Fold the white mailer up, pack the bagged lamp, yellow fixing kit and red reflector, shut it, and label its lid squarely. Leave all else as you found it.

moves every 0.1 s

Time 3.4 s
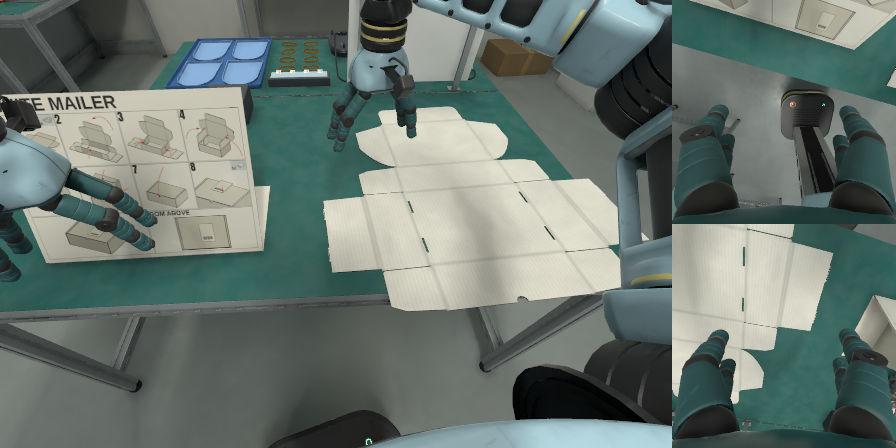C551 R521576357500600500404500471112t519434631i519566631m481566631r481434631e581533311 L433571295500600500596500529112t519566631i519434631m481434631r481566631e387529236 E483551

R500499499 L500500499
R500498499 L500498499
R500494499e499494501 L500493499e500494501
R501487499e499487501 L501486499e500487501
R501479499e499479500 L501479499e500478501
R501472498e499474500 L501473499e501474501
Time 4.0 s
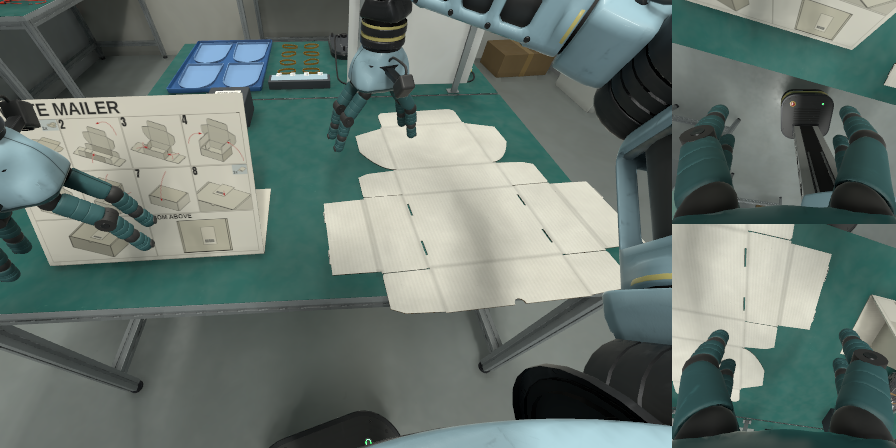C551 R521576357500600500404500471112t519434631i519566631m481566631r481434631e581533311 L433571295500600500596500529112t519566631i519434631m481434631r481566631e387529236 E483551

R500465499e497471500 L501466499e501471501
R500466499e497471500 L500466499e501471501
R500468499e498472501 L500468499e501472501
R501471499e499473501 L500471499e500472501
R501471499e499472501 L500472499e500471501
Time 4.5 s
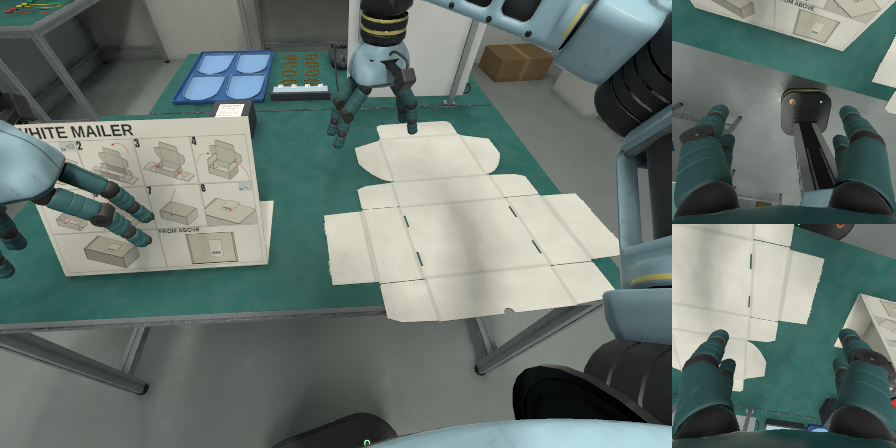C551 R521574357500600500404500471112t519434631i519566631m481566631r481434631e580533311 L433569295500600500596500529112t519566631i519434631m481434631r481566631e387529236 E483551

R501471499e499471501 L501471499e500471501
R500471499e499471500 L501471499e500471501
R500471499e499471500 L501471499e500471501
R500470499e498471501 L500470499e500471501
R500470499e499471501 L500470499e500470501
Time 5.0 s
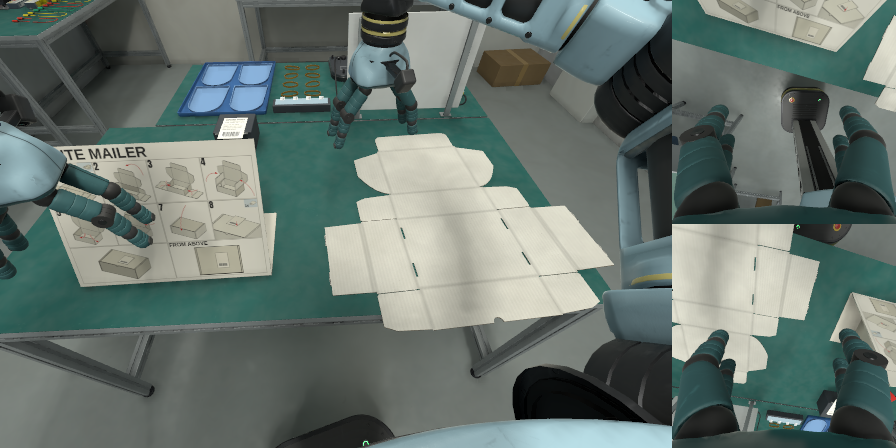C551 R521574357500600500404500471112t519434631i519566631m481566631r481434631e581533310 L433570295500600500596500529112t519566631i519434631m481434631r481566631e387529236 E483551

R500469499e499470501 L500469499e500470501
R500470498e499470500 L500470499e500470501
R501470498e499470500 L501470499e500470501
R501473499e499472500 L501473499e500471501
R501478499e500474501 L501477499e500474501
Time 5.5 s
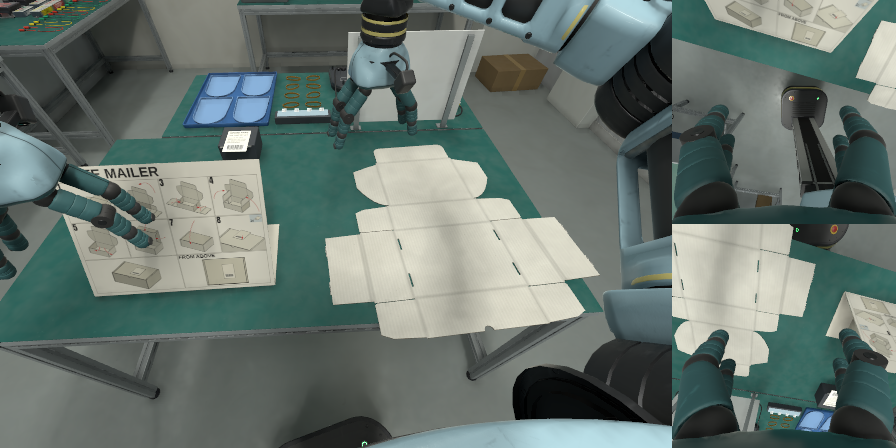C551 R521574356500600500404500471112t519434631i519566631m481566631r481434631e581533310 L433570296500600500596500529112t519566631i519434631m481434631r481566631e387529236 E483551

R501485499e499482501 L500485499e499481501
hold
hold
R500498499
hold
hold
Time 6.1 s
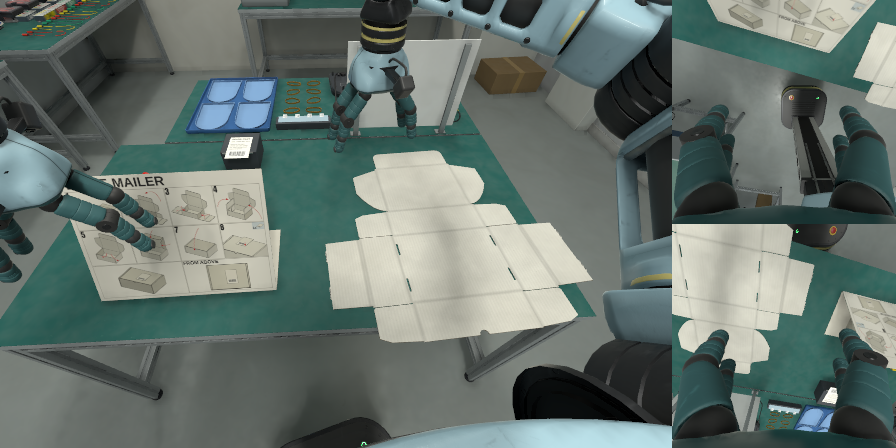C551 R521576356500600500404500471112t519434631i519566631m481566631r481434631e581533311 L433572296500600500596500529112t519566631i519434631m481434631r481566631e387529236 E483551

L501499498
hold
B501496499
B502488496
B503477493
B504467491
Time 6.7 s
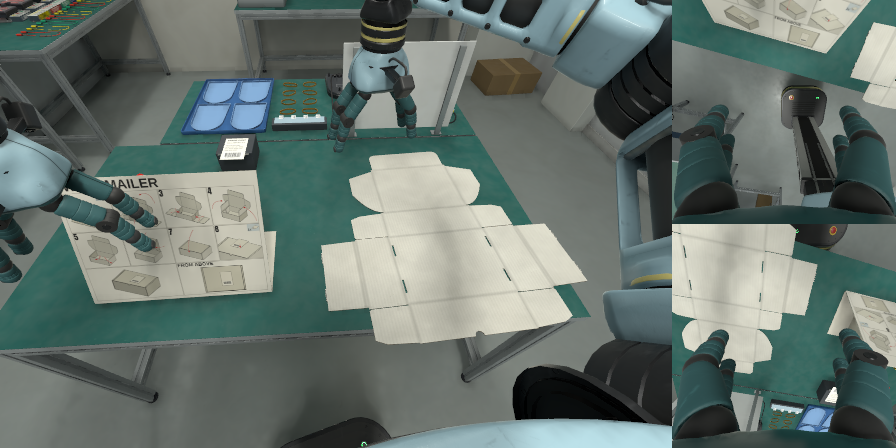C551 R521575357501600500404501471112t519434631i519566631m481566631r481434631e583533311 L433572296501600500596499529112t519566631i519434631m481434631r481566631e389529236 E483551

B505458488
B505450486
B506444484
B507439482
B507435481
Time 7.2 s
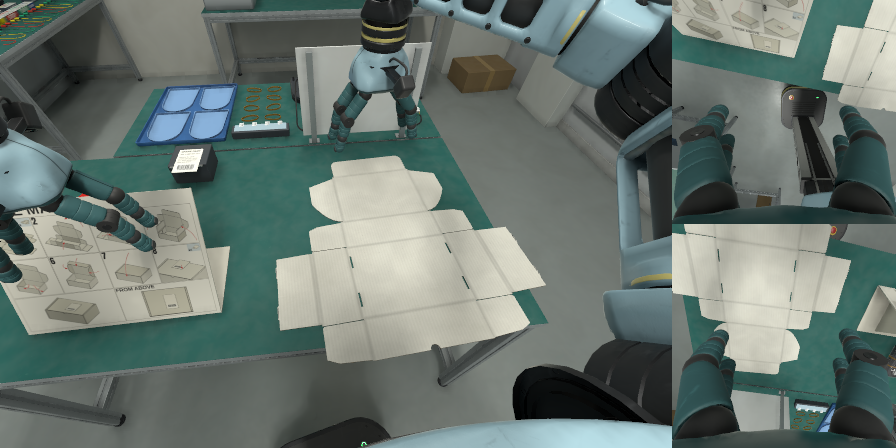C551 R521576357500600500404500471112t519434631i519566631m481566631r481434631e581533311 L433572295500600500596500529112t519566631i519434631m481434631r481566631e387529236 E483551

B507432480
B508431480
B508433480
B507435481
B506439483
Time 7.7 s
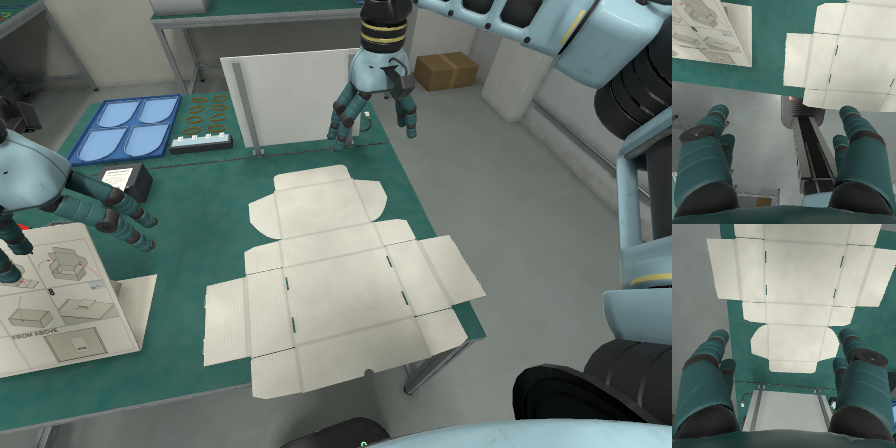C551 R520576356500600500404500471112t519434631i519566631m481566631r481434631e580533310 L433571295500600500596500529112t519566631i519434631m481434631r481566631e386529235 E483551

B506445484
B506452486
B505460488
B504469491
B503479494
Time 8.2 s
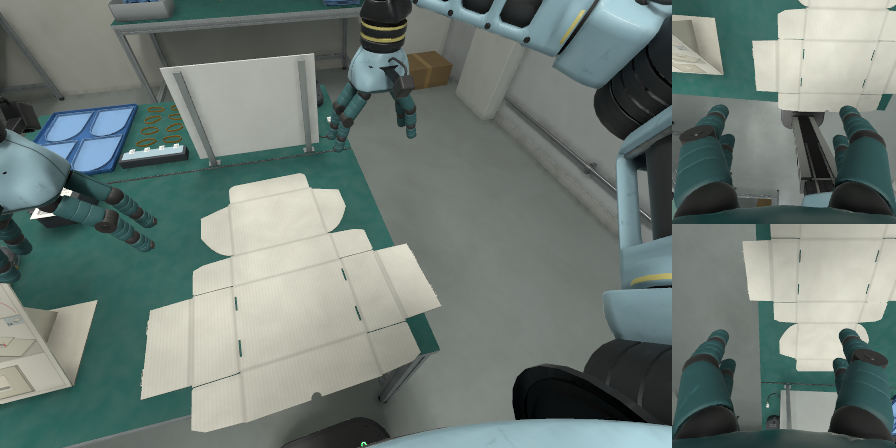C551 R520576356500600500404500471112t519434631i519566631m481566631r481434631e580533310 L432571295500600500596500529112t519566631i519434631m481434631r481566631e385529235 E483551

B501489497
hold
hold
hold
hold
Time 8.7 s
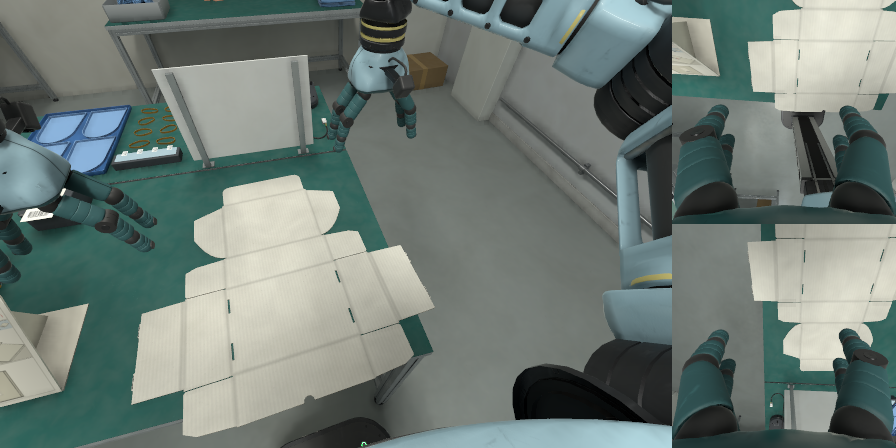C551 R521576357500600500404500471112t519434631i519566631m481566631r481434631e581533311 L433572295500600500596500529112t519566631i519434631m481434631r481566631e387529236 E483551

hold
hold
hold
hold
E503501
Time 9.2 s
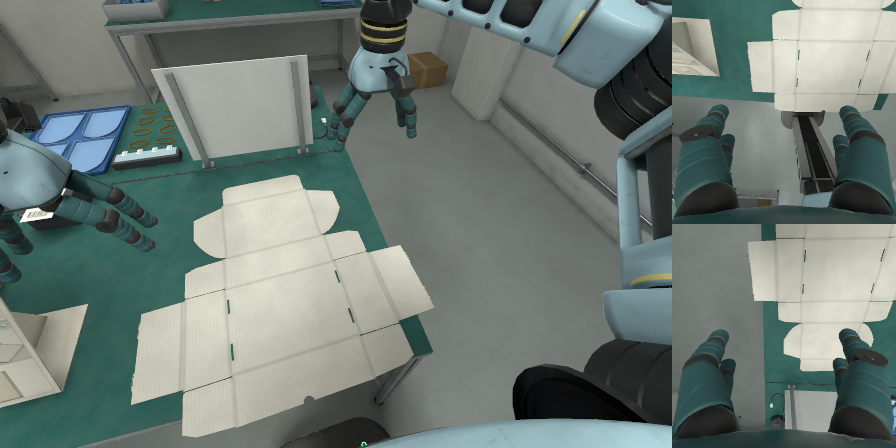C551 R521576356500600500404500471112t519434631i519566631m481566631r481434631e581533311 L433572295500600500596500529112t519566631i519434631m481434631r481566631e387529236 E483551

E520507
E546517
E566525
E567525
E547517
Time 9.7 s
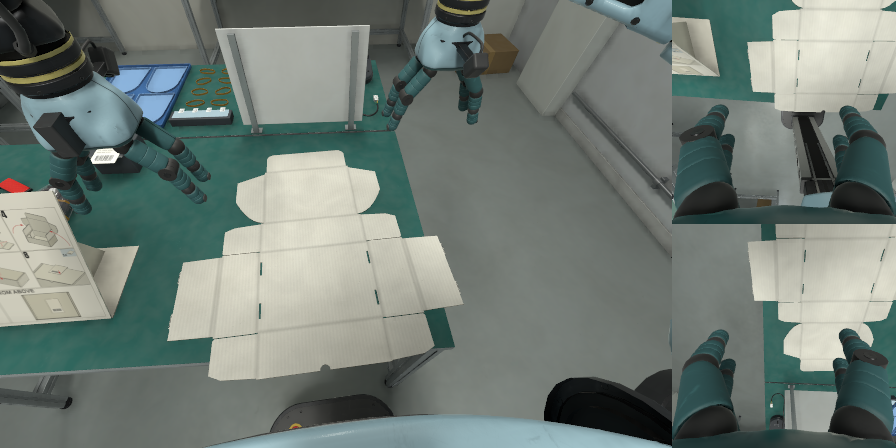C556 R548574351500600500400500492112t519434631i519566631m481566631r481434631e597532293 L449570310500600500600500508112t519566631i519434631m481434631r481566631e391528261 E495555

hold
hold
hold
hold
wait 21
L504502498499500498500
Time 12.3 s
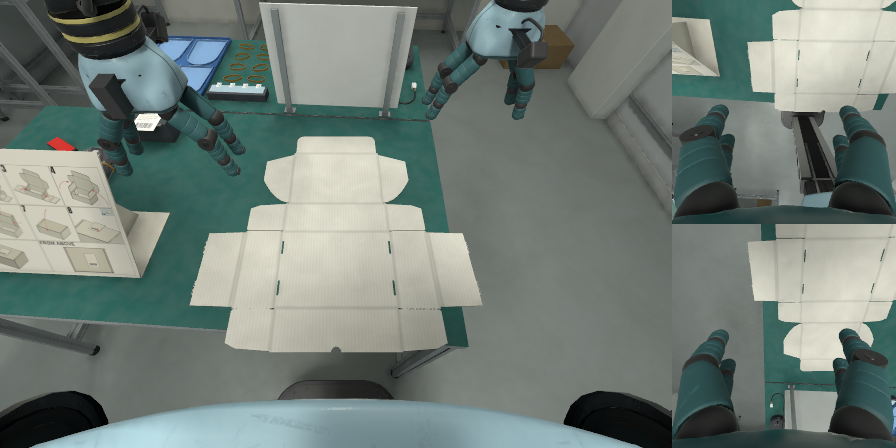C558 R558573347500600500400500501112t519434631i519566631m481566631r481434631e602531285 L456569315500600500600500499112t519566631i519434631m481434631r481566631e394527271 E500557

L512505495497500493500
L524510490494501486500
L537513484491500477500e496512502
L551514479486498468500e494516502
L563509475482494459500e492521501
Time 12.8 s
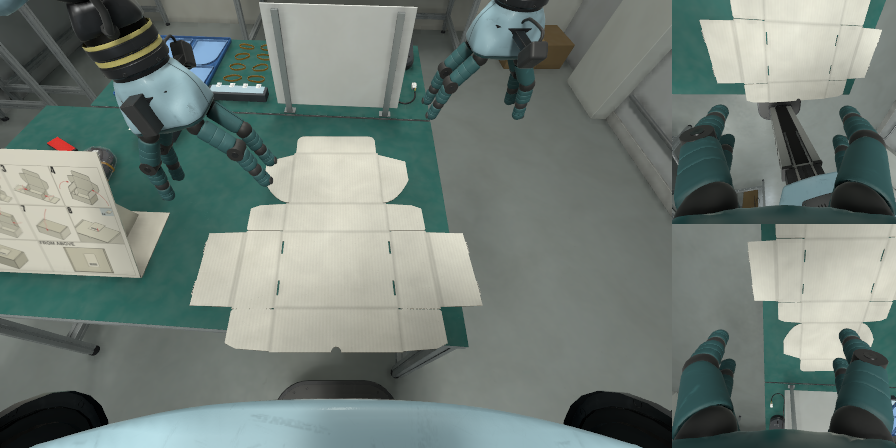C558 R558573347500600500400500501112t519434631i519566631m481566631r481434631e602531285 L469574310525596489597475501112t519566631i519434631m481434631r481566631e393530272 E500557

L571500474478489451500e490527500
L574487479474482446500e488531498
L571473490469473443500e487534496
L560464508463463443500e486536493
L543463530458453445500e485538489
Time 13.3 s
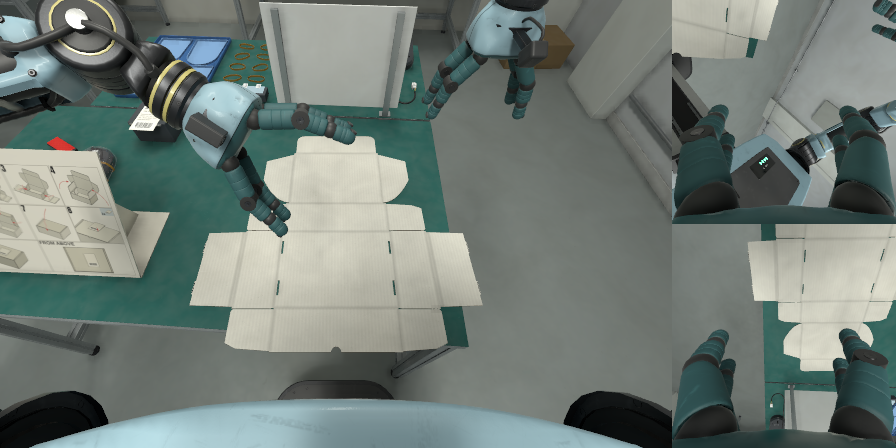C558 R558573347500600500400500501112t519434631i519566631m481566631r481434631e602531285 L499565304586546478551427546112t519566631i519434631m481434631r481566631e390541272 E500557

L521473553453444451500e485537485
L496496572447436460500e486536482
L472529580442432471500e487533480
L451566573437431482500e488531477
L436600553434434494500e489527476
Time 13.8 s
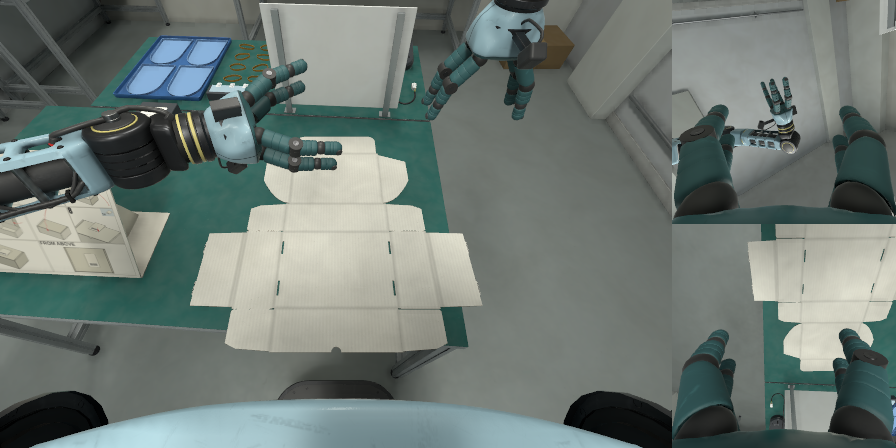C558 R558574347500600500400500501112t519434631i519566631m481566631r481434631e602531285 L495570334589510545457481588112t519566631i519434631m481434631r481566631e384554265 E500557

L426624522431439504500e490523475
L423636486430446512500e492518476
L426635450431455518500e493514477
L432621422433464521500e494509479
L441600405437473522500e495507482
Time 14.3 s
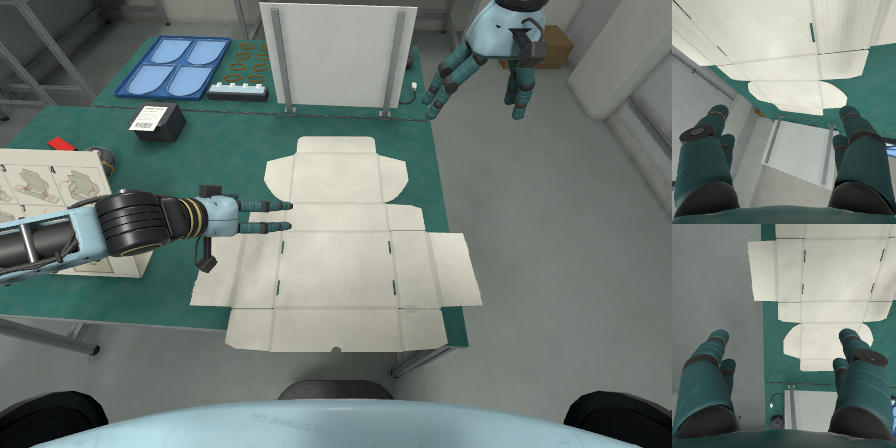C558 R558573347500600500400500501112t519434631i519566631m481566631r481434631e602531285 L464622325542574553410528532112t519566631i519434631m481434631r481566631e380561255 E500557

L450576400443480521500e497505486
L460554404451487519500e498504489
L469534417460491516500
L478520435469495512500
L486510458480497508500
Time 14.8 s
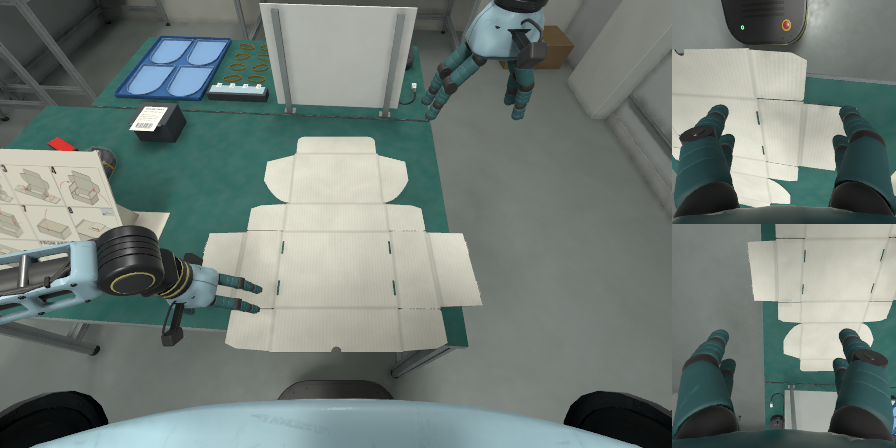C558 R558574347500600500400500501112t519434631i519566631m481566631r481434631e602531285 L449642291517598507401517502112t519566631i519434631m481434631r481566631e379562249 E500557

L493505477489499505500
hold
hold
hold
L500499499499500500500
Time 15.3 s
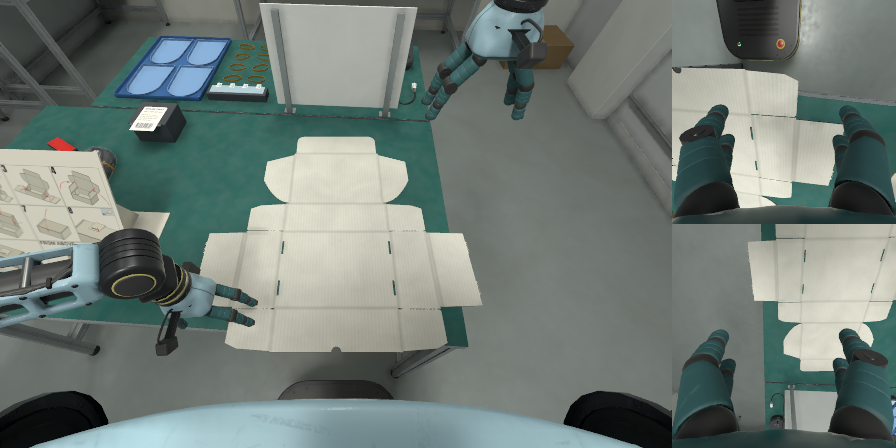C558 R558574347500600500400500501112t519434631i519566631m481566631r481434631e602531285 L448642287514599500401514501112t519566631i519434631m481434631r481566631e379563249 E500557

Rt500501500i500499500m500499500r500501500 Lt500499500i500501500m500501500r500499500
R501508492t500512500i500488500m500488500r500512500 L501508499t500488500i500512500m500512500r500488500
R501521483500500501500 L501522498
R502537471500500502500t500511500i500489500m500489500r500511500 L501536498t500489500i500511500m500511500r500489500
R502549462500500503500t500511499i500490499m500490499r500510499 L501542498t500489500i500511500m500511500r500490500
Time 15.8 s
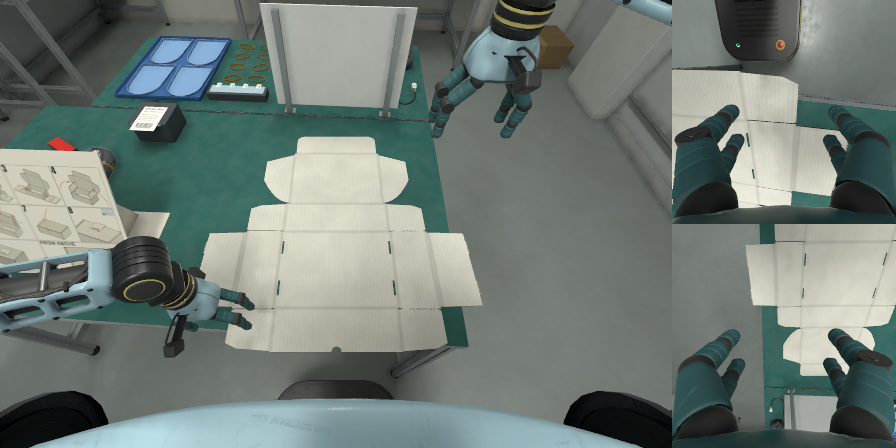C558 R558581342499600500400499501090t519447631i519553632m481553632r481447632e606533283 L448650287514599499401514501090t519553631i519446631m481446631r481554631e380565251 E500557

R502559455500500503500t500511497i500489499m500489499r500511499 L500536498t500489497i500511499m500511499r500489499
R502566450500500504500t500511491i500489494m500489494r500511494e531525475 L500522498t500489493i500511495m500511495r500489495
R502572445499500504500t500517483i500487487m500487487r500513487e530525472 Lt500485485i500511488m500511488r500489489
R502576442499500504500t500515484i500484483m500484483r500516483 Lt500485483i500516482m500516482r500483482
R502578440499500504500t500511488i500486485m500486485r500514485 Lt500488487i500514485m500514485
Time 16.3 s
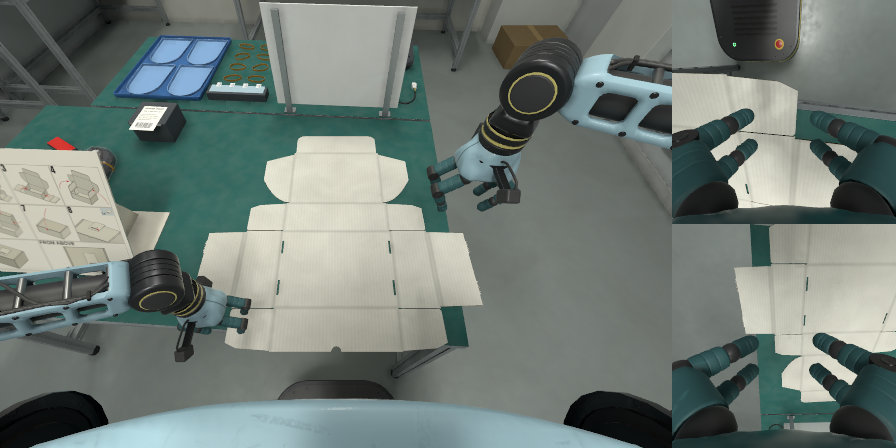C558 R559608322495600501400495501046t519471614i519533618m481533618r481467618e618543273 L448657287514599500401514501047t519530615i519466619m481466619r481533619e381568253 E500557

R502579439499500505500t500504496i500491490m500491490r500509490 Lt500496494i500510489m500510489r500490488
R502578440499500505500t500502498 Lt500498497i500504495m500504495r500496495
R501576441500500505500i500501500m500501500r500499500 Lt500501500i500500499m500500499r500500499
R501571444500500504500t500504498i500496499m500496499r500504499e510524480 L500500499t500496498i500504499m500504499r500496499
R501566447500500504500t500500499i500499500m500499500r500501500e506520485 Lt500499500i500501500m500501500r500499500
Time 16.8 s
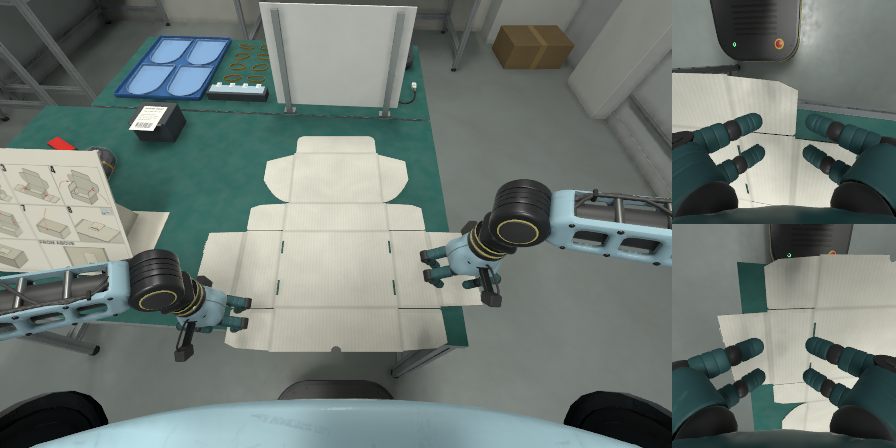C558 R559639299489599500401489501034t519475610i519526612m481526612r481474612e625555263 L448657287514599500401514501035t519525610i519474611m481474611r481526612e381568253 E500557

R501559453t500502500i500495498m500495498r500505498e504519489 Lt500497499i500505498m500505498r500495498
R501552459500500503500t500498501i500501499m500501499r500499499e503521489 Lt500501500i500499499m500499499r500501499
R501538469
R501522481 Li500498500m500498500r500502500
hold
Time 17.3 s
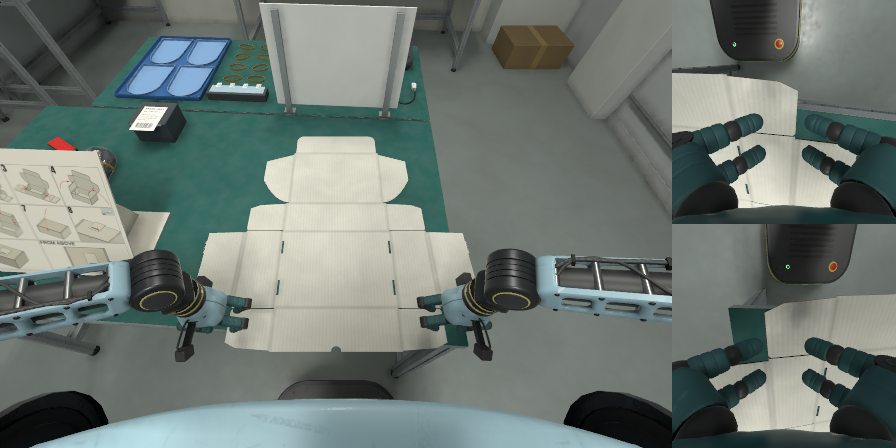C558 R559657286486599500401486501036t519474611i519526611m481526611r481474611e626563259 L448657287514599500401514501036t519526610i519474610m481474610r481526611e381569253 E500557

hold
hold
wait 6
R501513500 L501513500
R502526501 L502526501
R502531501 L503531501
